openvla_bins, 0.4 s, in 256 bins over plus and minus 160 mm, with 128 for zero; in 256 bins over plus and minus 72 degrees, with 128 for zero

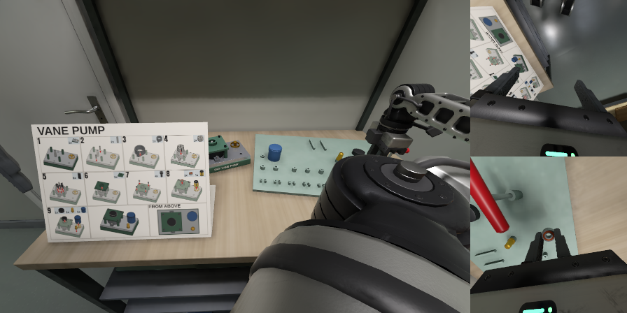R 436 22 535, 1 81 58, -17 58 -80, 23. L -309 60 173, 0 81 59, -62 46 -64, 110. Base. Head -52 36. Camera 438, 0 -81 -59

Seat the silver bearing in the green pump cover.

42 109 142 128 120 123 0 128 128 128 128 128 128 255 128 128 128 128 128
